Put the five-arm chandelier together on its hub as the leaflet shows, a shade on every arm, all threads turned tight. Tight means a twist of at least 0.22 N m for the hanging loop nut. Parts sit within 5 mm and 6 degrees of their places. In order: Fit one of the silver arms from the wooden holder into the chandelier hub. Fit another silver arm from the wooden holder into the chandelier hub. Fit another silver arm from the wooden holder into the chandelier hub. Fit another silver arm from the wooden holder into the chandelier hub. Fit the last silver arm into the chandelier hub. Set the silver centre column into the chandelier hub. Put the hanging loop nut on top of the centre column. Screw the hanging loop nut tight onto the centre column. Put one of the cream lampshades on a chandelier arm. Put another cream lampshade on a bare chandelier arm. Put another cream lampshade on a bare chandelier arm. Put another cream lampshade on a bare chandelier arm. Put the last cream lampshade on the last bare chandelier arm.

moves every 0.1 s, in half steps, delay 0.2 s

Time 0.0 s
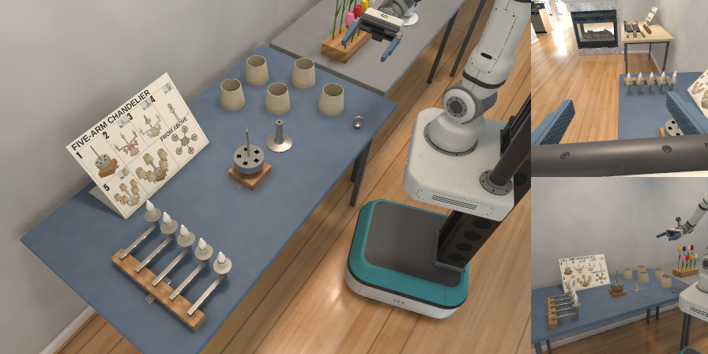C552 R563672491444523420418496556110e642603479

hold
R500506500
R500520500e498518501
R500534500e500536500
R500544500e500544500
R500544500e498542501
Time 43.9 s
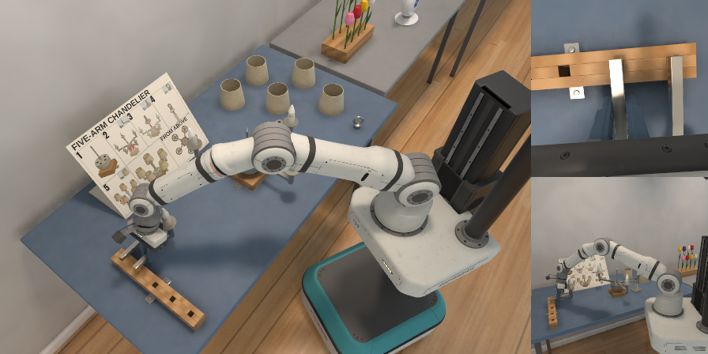C552 R409773386484596477418500558013e502675408

R504396499502442499500
R506396500502438499500
R507398502500438500500
R509402508500438500500
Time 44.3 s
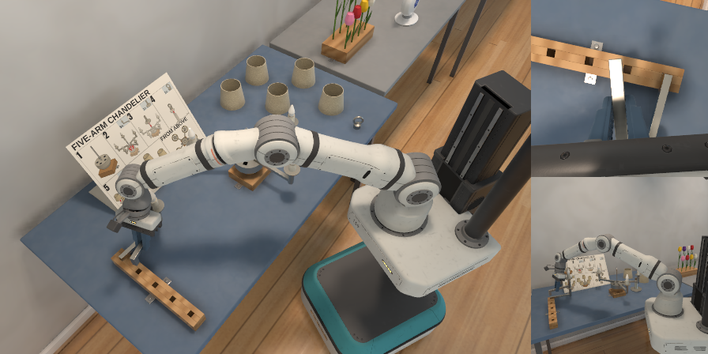C552 R410754386492596473404500527013e503671409

R520416517502438499500
R533432529502438499500
R548452546500438500500
R559470560500438500500
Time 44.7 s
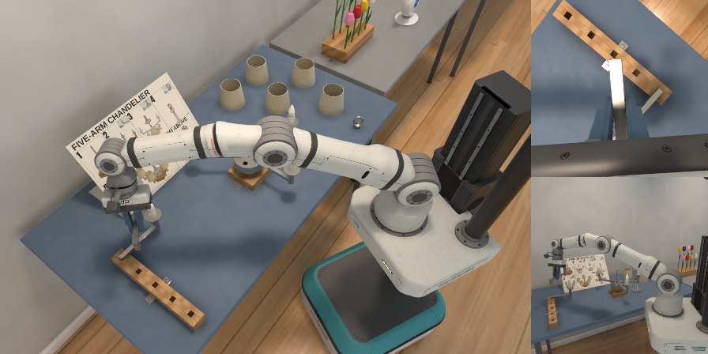C552 R412734387505596473402499480013e502673410

R568484570502438499500
R574492577503438500500
R576494580501438502500
R576494582501436502500
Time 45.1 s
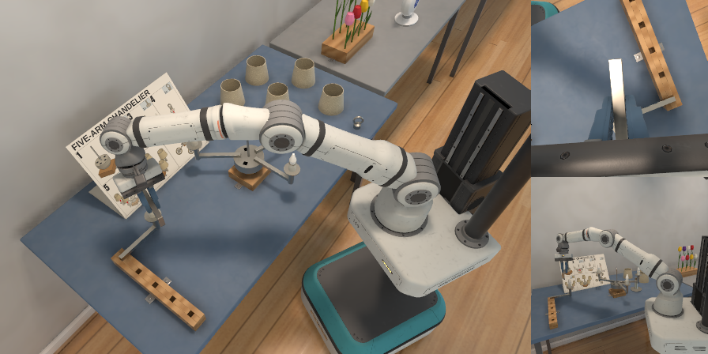C552 R424726400516596479422499438013e508663415

R575496581502436499500
R573496579502438499500
R573496579501438502500
R573494582501436502500
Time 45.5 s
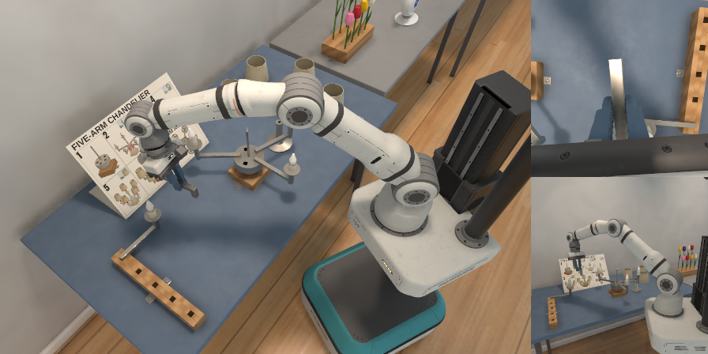C552 R441726418524597489459499409013e518650420

R573494582501436502500
R571496579501438502500
R569496578500438500500
R565502576500438500500
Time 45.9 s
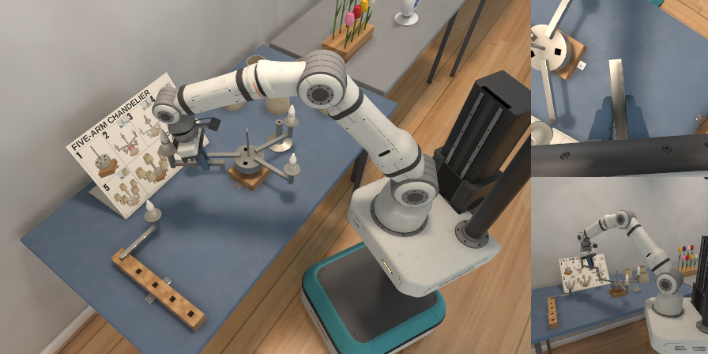C552 R456725436525597501506499400013e529639424

R556516565501438502500
R544534552501438502500
R528556536500436500500
R515574524500436500500
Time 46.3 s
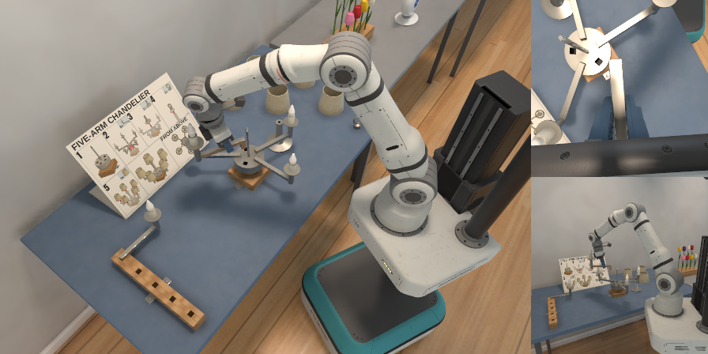C552 R470726452521597512550500414013e541631427

R505588512500438500500
R500592503498442501500
R497580500498456501500
R497558500498472501500
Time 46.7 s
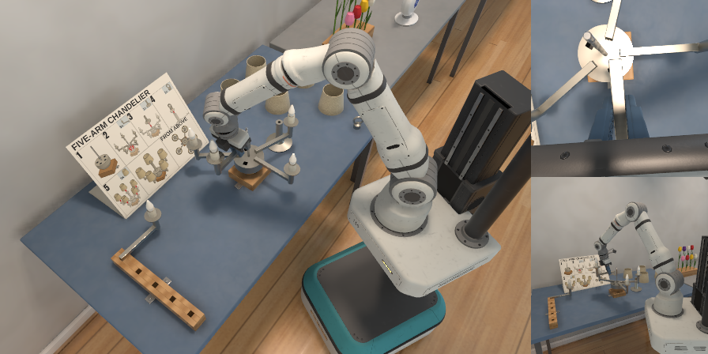C552 R474742458513597521585500447013e540631428

R499528498498486501500
R500506500
hold
R500498500500500500500
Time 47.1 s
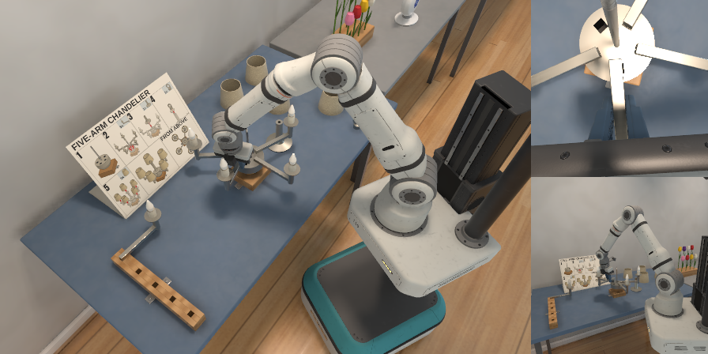C552 R474755458508597523595500469013e536635429

hold
R500500497
R502506496497500503500
R502510493
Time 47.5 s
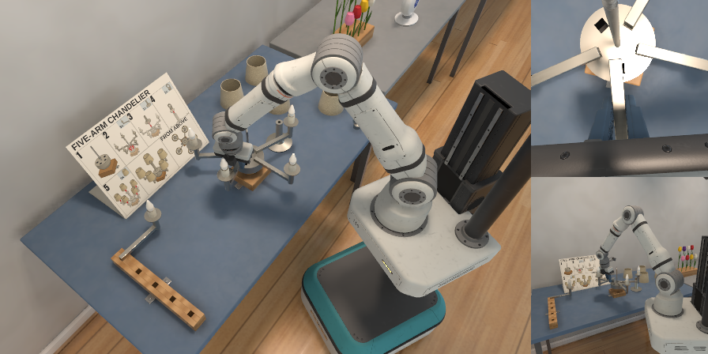C552 R474755458508597523595500469013e536635429

R500514494496500501500
R500518497497500500500
R500522500
R500524500
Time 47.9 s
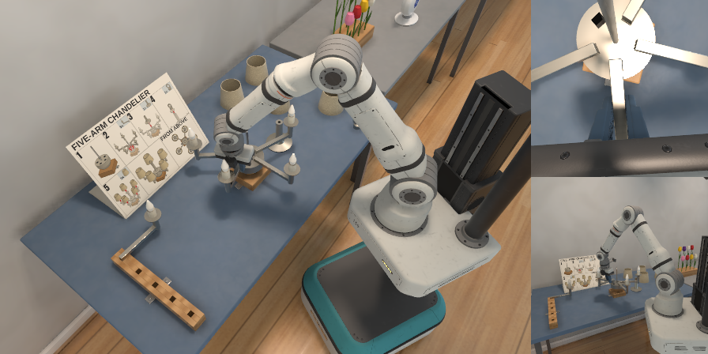C552 R474757457507598521595500469013e535635430

R499528498
R499528498
R500518500
hold
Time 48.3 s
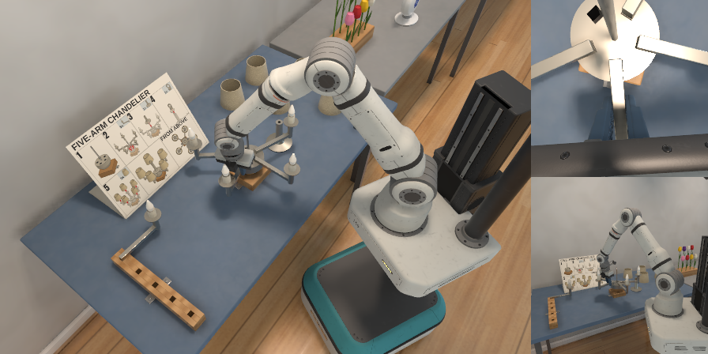C552 R474763457507597521595500469013e532638430

hold
R500500500500500500528
hold
hold
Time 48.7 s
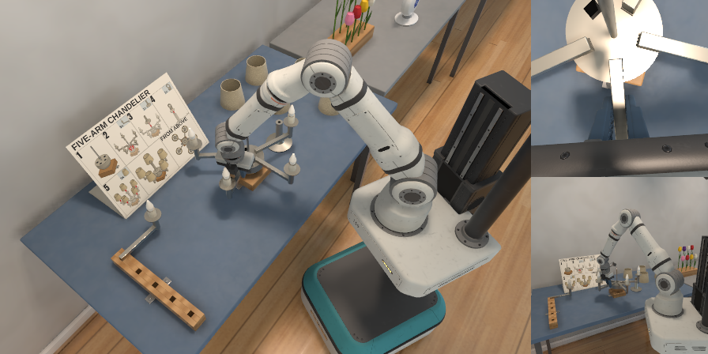C552 R474765457507598521595500469013e531639431

hold
hold
hold
R500496500
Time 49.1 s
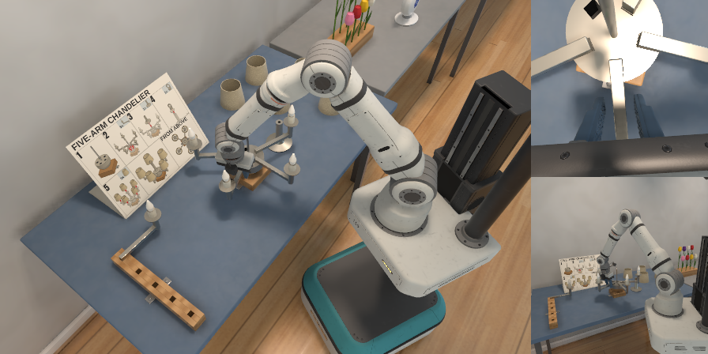C552 R474765457507598521595500469038e531639431

R500476500500504500500
R500452500500512500500
R500430497500532500500
R499418496500550500500
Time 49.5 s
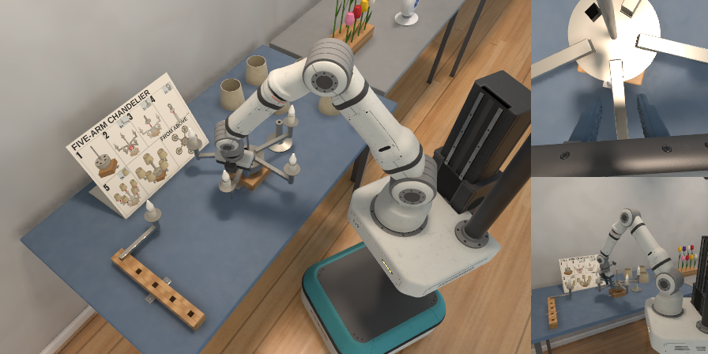C552 R474762457507598521594500467041e532638430

R493416492502558499500
R488422486502562499500
R480432480502562499500
R471440475502562499500
